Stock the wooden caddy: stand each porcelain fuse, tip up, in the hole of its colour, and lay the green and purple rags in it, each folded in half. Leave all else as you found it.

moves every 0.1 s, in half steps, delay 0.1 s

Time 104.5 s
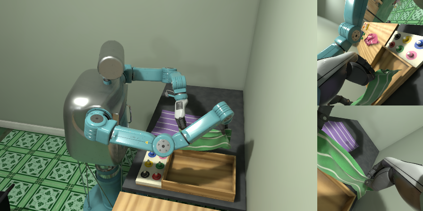C536 R571714488517598495524500597001t516543623i520558625m504560624e498694448 L525714500533594491524500597000t516455622i521442624m505442624e508692593

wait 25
R500508498 L500508498
R498520496 L498520496
R497538492 L497538492
R495554487 L495552487
R494562481 L494564481
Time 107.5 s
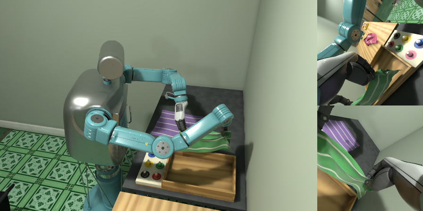C536 R570718487517598495524500597001t516543623i520558625m504560624e497697447 L524718499533594491524500597000t516455622i521442624m505442624e508694593

R495564475 L495566477
R493562469 L491562469
R490556463 L490556463
R489550456 L489550456
R489548453 L489548454
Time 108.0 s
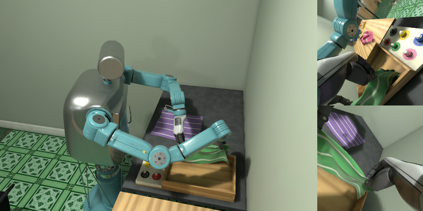C536 R568734480517598495524500597001t516543623i520558625m504560624e493707442 L522734492533594491524500597000t516455622i521442624m505442624e506703588

R487548452 L487546452
R487546452 L487546452
R487544452 L487544450
R489544453 L489544453
R489540453 L489540454e489510456
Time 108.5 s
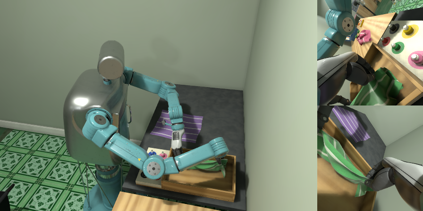C536 R565748466517598496524500597001t516543623i520558625m504560624e486715434 L519748478533594491524500597000t516455622i521442624m505442624e503710574

R489536454 L489536456e495498459
R489530456 L489530456e497488459
R491528459 L489526458
R490524461 L490522461
R490522465 L490522465
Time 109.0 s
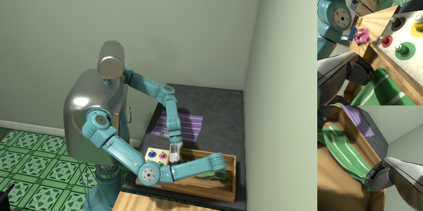C536 R562756456517598496524500597001t516543623i520558625m504560624e482717430 L516756467533594492524500597000t516455622i521442624m505442624e501709565

R493518471 L493518471
R496512477 L494512479t500498499i500505499
R497506488t500501499i500497499m501500500 L497506488t500502500i500502499m499499500
R499502494t500492501i501503500m500502501 L499502494t500510502i500497500m499496501
R498500496t499487502i501506501m500504501 L498500496t500514502i500493501m500494501
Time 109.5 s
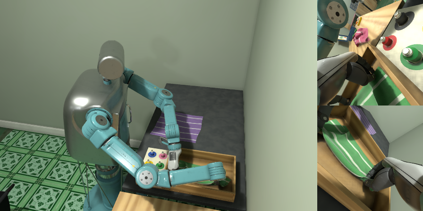C536 R561760449517599496524500597001t516543623i520558625m504560624e480718428 L515760460533594491524500597000t516456622i521443625m505442624e498710558

Rt499487502i500507501 Lt500513502m500495501
R500500498 L500500498
R500500498t500497500i500502500m500501500 L500500498
Li500499500
hold
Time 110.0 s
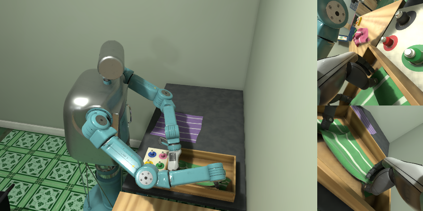C536 R561760448517598495524500597020t515529624i521564625m504564625e480718427 L514760460533594491524500597020t515471624i521436625m504436625e498710558

hold
R500482500 L500484500502500500500
R500464500t500497500i500503500m500503500 L500464500502500502500t500503500i500497500m500497500
R500440500502500502500t500492500i500508500m500508500 L500440498502500504500t500508500i500492500m500491500e518452500
R500426502t500498500i500502500m500502500 L500424502501500506500t500502500i500498500m500497500e524434503
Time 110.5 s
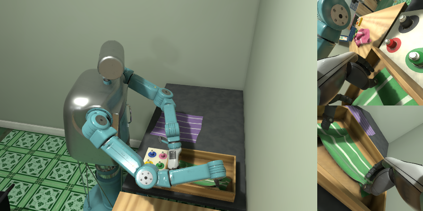C536 R560755448517599496524500597023t515528624i521566625m504566625e480717427 L514755460532594492524500597024t515473624i521434625m504434625e499709557

R498414516502500504500t500494500i500505500m500505500 L500412518501500506500t500506500i500495500m500494500e528422517
R494416538t500491500i500509500m500509500 L496414538501500508500t500509500i500491500m500491500e526440533
R488444571502500504500t500485500i500515500m500515500 L492444572503502510500t500515500i500485500m500486500e525476565
R485478597501502506500t500486500i500514500m500514500 L487478597503502510500t500514500i500486500m500487500
R484498609501502506500 L486498611503502508500
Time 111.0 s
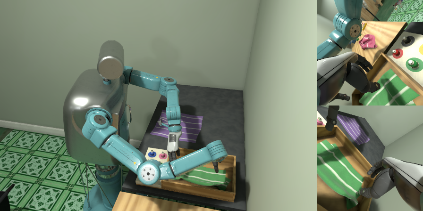C536 R559736459513599497525500597052t515514624i521581626m504581625e484711427 L513736470526596493525500597052t515486625i521419626m504419625e505694565

R484502611502502504500 L485502615503502508500
R484502611502502504500 L483506615503502510500
R483504613502502504500 L485506615503502510500
R483504613502502504500 L485504615503502508500
R482504611502502504500 L483506615503502508500e476500608
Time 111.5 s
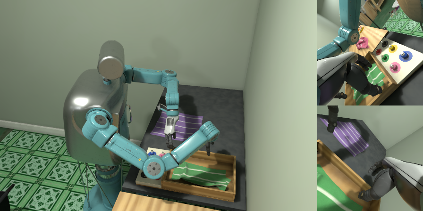C536 R554737488509600497527500596064t515507624i521586626m504586625e487716438 L509737500518598494527501596064t515493624i521413626m504414625e507697594

R482502609502502504500 L483506615503502508500e468496605
R484502611 L485504615505504509500e460496602
R484502611502502502500 L485504613505504511500e453496599
R482502611502502504500 L485506613503502510500
R482504611502502504500 L485506615503502508500
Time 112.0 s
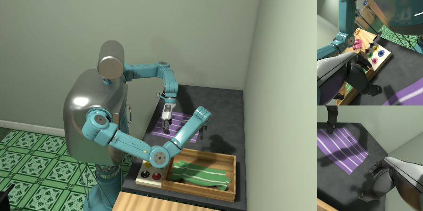C536 R550738518506600498529500596064t515507624i521586626m504586625e491717454 L504737530511599496529500596064t515493624i521413626m504414625e498697621

R484502611504502502500e511486566 L485504615503502508500
R484502611504502502500e514472556 L485504615503502508500
R482502609502502504500e518458552 L485504613505502509500
R482502607502502504500e518450554 L486506611505502509500
R485502601502502502500e512448556 L486506605503504508500
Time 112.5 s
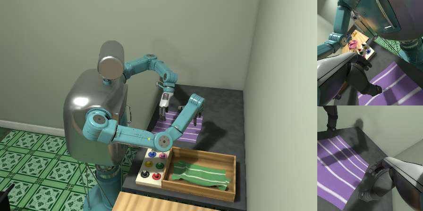C536 R545738547501600499530501595064t515507624i521587626m504586625e494711470 L500738560504600499530500595064t515493624i521413626m504414625e478694644

R489502577502502502500e507456545 L489504581503502506500
R492502551e503470530 L492502553
R497502524e500486514 L497502526502500502500
hold
hold
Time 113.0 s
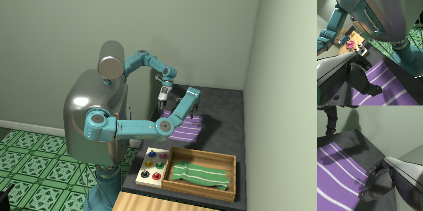C536 R543739562500600499532501595064t515507624i521587626m504586625e496702481 L498739576501600500532500595064t515493624i521413626m504414625e465690653

hold
R506500485502500498500t500506500i500495500m500495500e504498478
R512500465502500496500e509494455
R520500434503500492500i500495500m500495500e514490425
R526500412505498491500t500504500i500495500m500495500e508498406
R530500397505498489500t500504500i500495500m500495500
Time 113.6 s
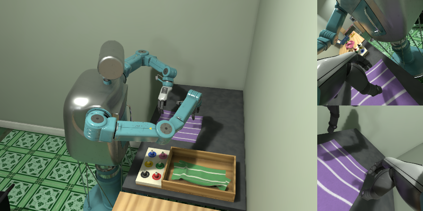C536 R545739555504600501531498595054t515513624i521582626m504582625e498701472 L498739576500600500532500595064t515493624i521413626m504414625e465690653

R532500393505498489500t500504500i500495500m500495500
R532500393506498487500t500504500i500495500m500495500
R532500393506498487500t500504500i500495500m500495500
R532502393505498489500t500504500i500494500m500495500
R534502393505498489500t500504500i500494500m500495500
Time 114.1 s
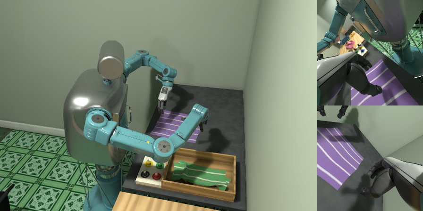C536 R554739527515599506529489595041t515518624i521574626m504574625e495704447 L498739575500600500532500595064t515493624i521413626m504414625e465690653

R532502395505498489500t500504500i500494500m500495500
R532500393505500489500t500504500i500494500m500495500
R532500393506500487500t500504500i500494500m500495500
R534502393506500487500t500505500i500494500m500495500
R532514397505500489500t500505500i500494500m500495500
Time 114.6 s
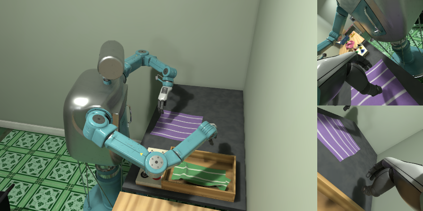C536 R563739499527596512526481595027t515524624i521565626m504566625e488707431 L498739575500600500532500595064t515493624i521413626m504414625e465690653

R529526403505500489500t500505500i500494500m500495500
R523544416508500487500t500505500i500494500m500495500
R518558432506500487500t500505500i500494500m500494500
R511556455503502490500t500505500i500494500m500494500
R507542475503502494500t500505500i500494500m500494500
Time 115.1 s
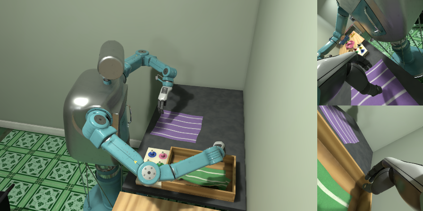C536 R570747476537591518523472593011t515531625i521556626m504559626e481713425 L498739575500600500532500595064t515493624i521413626m504414625e465690653

R503522490t500505500m500494500
R500508498t500505500
Rt500505500
Rt500506500
Rt500502499m500499499
